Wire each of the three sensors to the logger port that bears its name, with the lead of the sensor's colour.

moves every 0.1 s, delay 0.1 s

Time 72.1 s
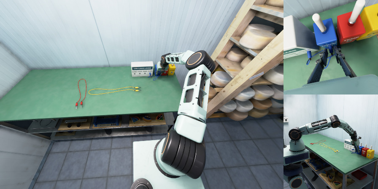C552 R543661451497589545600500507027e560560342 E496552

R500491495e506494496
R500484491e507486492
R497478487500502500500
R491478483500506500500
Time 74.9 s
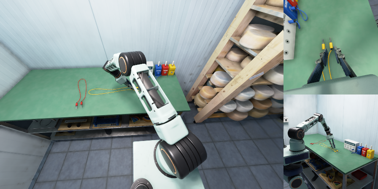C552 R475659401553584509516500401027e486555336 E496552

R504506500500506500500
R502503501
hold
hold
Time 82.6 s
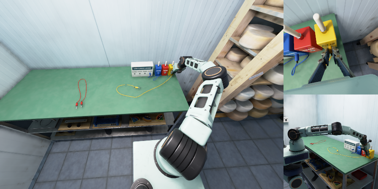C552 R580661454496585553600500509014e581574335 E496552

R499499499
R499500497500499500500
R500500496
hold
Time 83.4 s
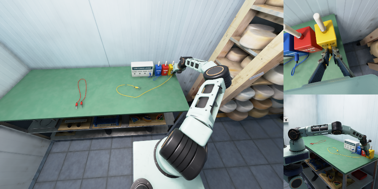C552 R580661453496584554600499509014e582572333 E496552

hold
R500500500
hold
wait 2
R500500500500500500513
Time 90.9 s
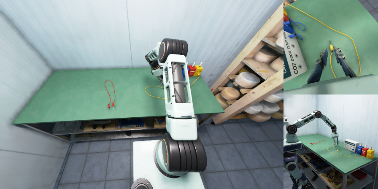C552 R548654410550586491482500402027e527546343 E496552

hold
hold
hold
hold
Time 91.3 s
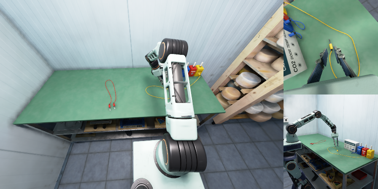C552 R548654410550586491482500402027e526546343 E496552

hold
R501503500
R502507500
R504512499
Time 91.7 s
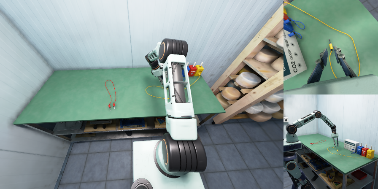C552 R548655410550586491482500402027e526547344 E496552

R505516499
R505518499
R505517500
R506516500500500501500
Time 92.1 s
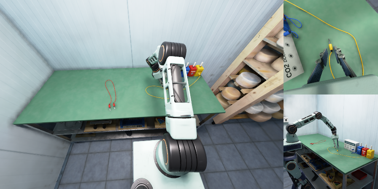C552 R550662410550586491482500402027e526550345 E496552

R506514499
R506513498
R506511499
R505508500
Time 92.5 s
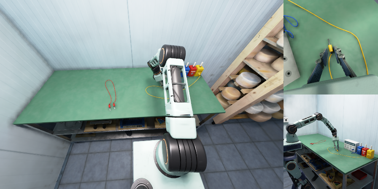C552 R553668409549587491482500402027e527554347 E496552

R503505499
R501502499
hold
R500501500
hold
R500501500500500500473
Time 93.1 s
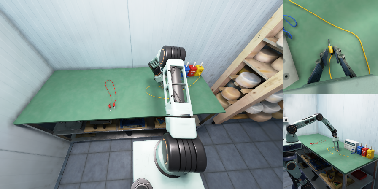C552 R554670409549587491482500402027e528555347 E496552

hold
hold
hold
hold
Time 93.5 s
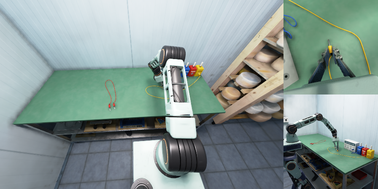C552 R554670409549587491482500402014e528555347 E496552

hold
hold
R500499500500498500500
R499498500500495500500
R499495501500492500500
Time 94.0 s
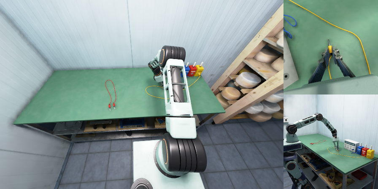C552 R554670409549587491483500401014e528554347 E496552

R499493501500488500500
R498491501501485500500e503480491
R498490501500482500500
R498490501500481500500
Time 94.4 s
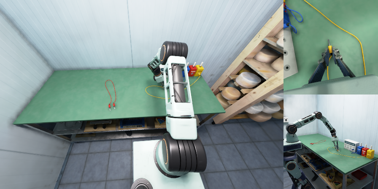C552 R553667409550587500500500400014e528548344 E496552

R498490501500482500500
R498490501500482500500
R498490501500482501500
R498491501500482501500
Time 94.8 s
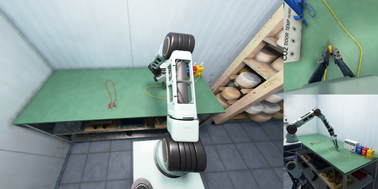C552 R552663410548586514528500404014e529539340 E496552

R498491502500482500500
R499492504500482500500
R500494506500482500500
R501496509500482500500
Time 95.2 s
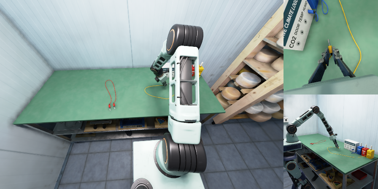C552 R552659411542587527553500415014e530532335 E496552

R501498512500482500500e514497496
R501500513500482501500
R502501512500482501500
R501502511501482500500
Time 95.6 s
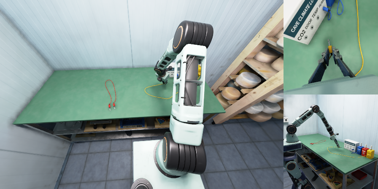C552 R552658416533587537574500433014e536531333 E496552

R500502511501481500500
R500502510500481500500
R500501509500482501500
R499502508500482501500
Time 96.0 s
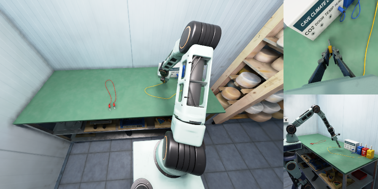C552 R552659420522587544590500457014e541531332 E496552

R499502507500482500500
R499502507500482500500
R499502508501482500500
R499501507501483501500
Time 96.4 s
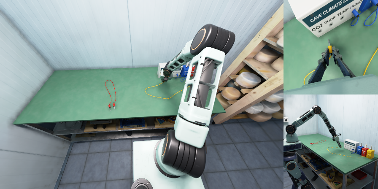C552 R552660423509587548598499482014e553534331 E496552

R499501506500486501500
R500500504500490500500
R499500503501493500500
hold
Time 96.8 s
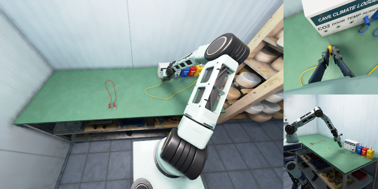C552 R552660426499587549600500503014e567540329 E496552

hold
hold
R500501506499500500500
R500502511
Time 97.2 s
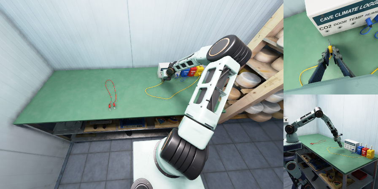C552 R551660426497587549600500506014e569541328 E496552

R500502513499499500500
R500501512499499500500
R500500507
R500500502
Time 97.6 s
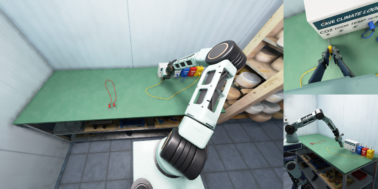C552 R551661431497588547600500507014e571546330 E496552

hold
hold
R501500505
R502499509
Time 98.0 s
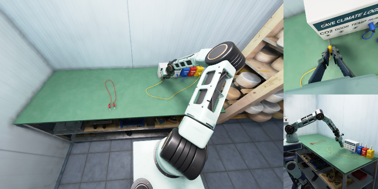C552 R551661432497588547600500507014e571547331 E496552

R501499511
R500500510
R499499510
R499500510
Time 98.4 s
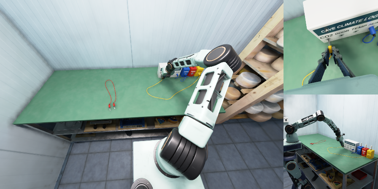C552 R552661436497588547600500507014e572550332 E496552

R500500510501500500500
R499499510
R499498512502500500500
R499498513
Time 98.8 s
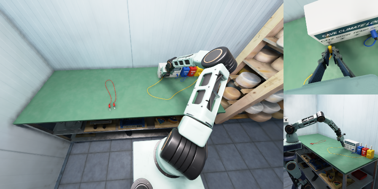C552 R552661440497588547600500507014e571553334 E496552

R499497512503500500500
R499497515
R499497516
R499497514
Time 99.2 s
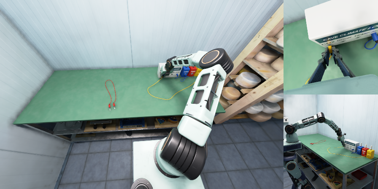C552 R551661443497588547600500507014e570555336 E496552

R499497513504500500500
R499497514
hold
R499497513
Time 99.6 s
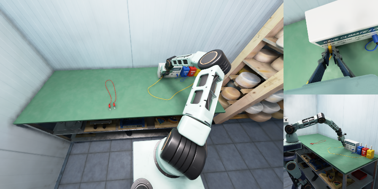C552 R551661444497588547600500507014e570556337 E496552

R499497509503501500500e502502500
R500498505502501500500e503501499
R500499501501500501500e501498499
R500500498e500496499
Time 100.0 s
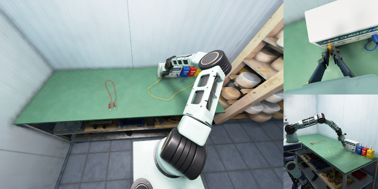C552 R551661443497588547600499507014e571557336 E496552

Re500497499
hold
hold
hold
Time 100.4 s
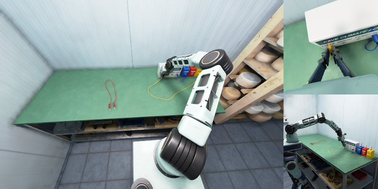C552 R551661443496588548600500507014e571556335 E496552

R500500498499500500513
hold
hold
hold
R500496498
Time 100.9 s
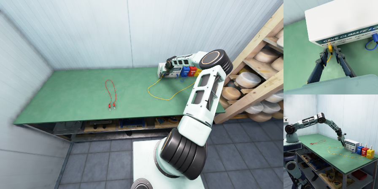C552 R551661443496588547600500507027e571556335 E496552

R500490495
R498483490500498500500
R494478485500495500500
R489477482500491500500
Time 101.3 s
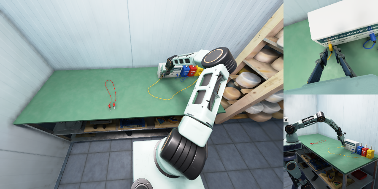C552 R551657440496588547600500508027e572552333 E496552

R483483482500486500500
R477489483500483500500
R472494484500480500500
R470496484500478500500e518513494
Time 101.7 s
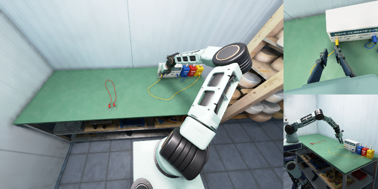C552 R544649433488588546596500526027e576546327 E496552

R470498484499477500500
R471497484500478500500
R470497484500478501500
R470497484500478501500
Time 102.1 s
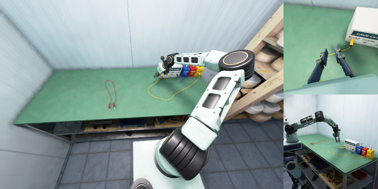C552 R531648426474588539582499557027e583552325 E496552

R471497485500478500500
R470497484500478500500
R470497483500478500500
R470498483500477500500e499518508
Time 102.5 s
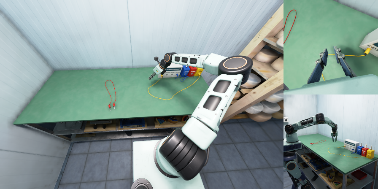C552 R518647419462588528559500580027e585558326 E496552

R470497484500477500500e496518510
R471498485500479500500
R471497484500479500500
R471498483500478500500
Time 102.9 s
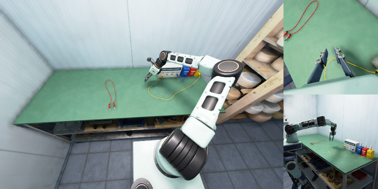C552 R505646412455588514529499596027e583564330 E496552

R470498484500478500500
R470500484500478500500
R471501484500478500500
R471503483500478500500e479513516
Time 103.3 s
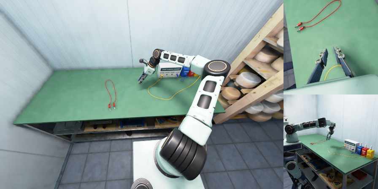C552 R492645405453589499496499600027e576568336 E496552

R471503483500478500500e477513516
R471504483500478500500e474512516
R471505484500478500500
R471505484500478500500
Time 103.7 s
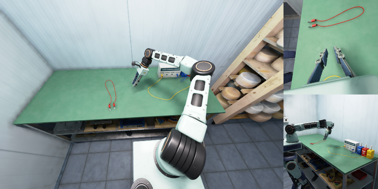C552 R479646397457589483463500593027e566573343 E496552

R472504485500479500500
R472505484501479500500
R471505483501478500500
R471505484500478500500
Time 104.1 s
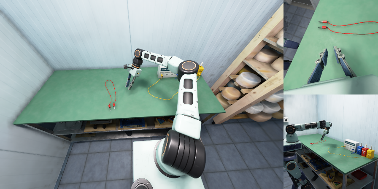C552 R466648390465589470435500576027e552576349 E496552

R471505484500478500500e460510508
R473505484501479500500e462508506
R473505484501479500500e460508504
R472505484501478500500
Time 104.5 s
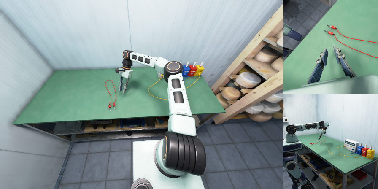C552 R454650383477589460413500550027e535580352 E496552

R471505484500478500500
R471505484501478500500
R473506485501478500500
R477507486501479500500
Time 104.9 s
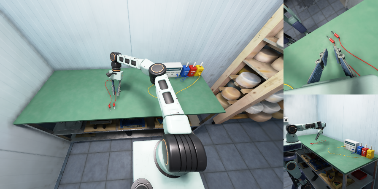C552 R441652376491589455402500518027e515582352 E496552

R482510487501479500500
R489512488501479500500
R494514490500480500500
R499513492500484500500
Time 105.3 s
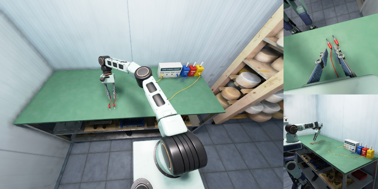C552 R433656371507589455401500486027e497585348 E496552

R501510495501489500500
R501505497501493500500
hold
hold
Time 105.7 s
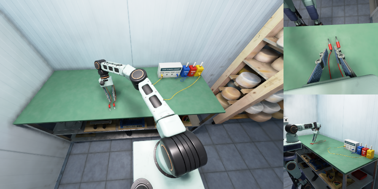C552 R433660368515589457406500467027e492586346 E496552

hold
hold
R501503500
R501506499
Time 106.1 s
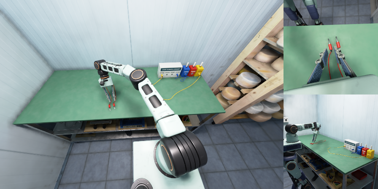C552 R433661368515589457406500467027e492586346 E496552

R502510497499500501500
R503513496
R503513496e507508502
R501512496e506508501
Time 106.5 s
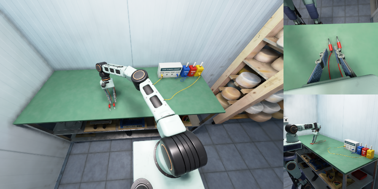C552 R434666367515589457406499467027e494588347 E496552

R501511495e503506502
R502510495e504505502
R502506497
R501504498
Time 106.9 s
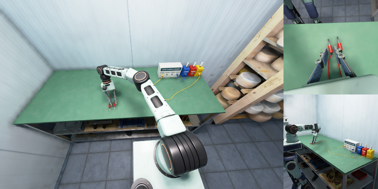C552 R435670365515589457406499467027e496591347 E496552

hold
hold
R500501500500499500473
hold
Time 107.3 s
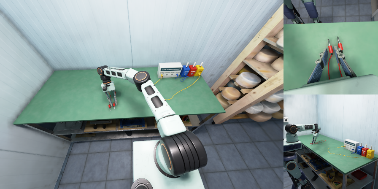C552 R435671365515589457406499467027e497591348 E496552

hold
hold
hold
hold
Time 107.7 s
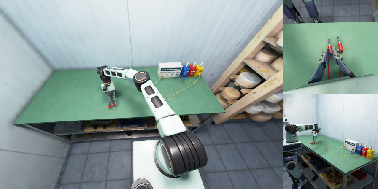C552 R435671365515589457406499466014e497592347 E496552

R500499500500501500500
R499496500500503500500
R499491502500506500500
R499484503500511500500
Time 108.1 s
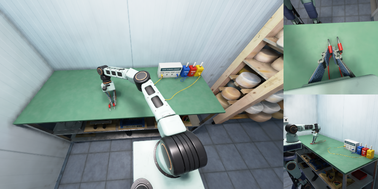C552 R435670364514589456405499469014e497591348 E496552

R500479504500515500500
R501475505499519500500
R504474507499521500500
R512480508499521500500e534491508
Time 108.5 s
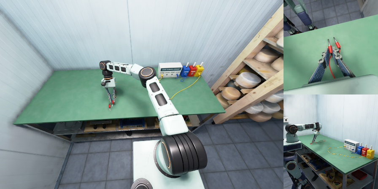C552 R435660367503589455400500493014e504586350 E496552

R520485510499521500500e542493507
R528491511499521500500e548493505
R533494512499521500500e552494502
R537496513499521500500e552494499
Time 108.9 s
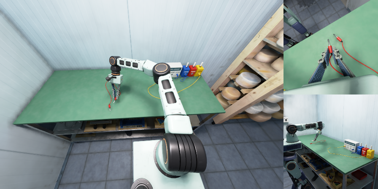C552 R445655371488589456403500525013e522582353 E496552

R539497514499521500500e553495495
R538498513499521500500e551496492
R537498513500520499500e547494489
R537497514500520499500
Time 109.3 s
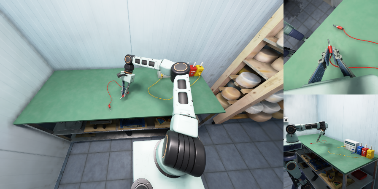C552 R461654377474589462416499555013e546580351 E496552

R538497514499521500500
R538498514499521500500
R537498514499520499500e537495482
R537498514500520499500
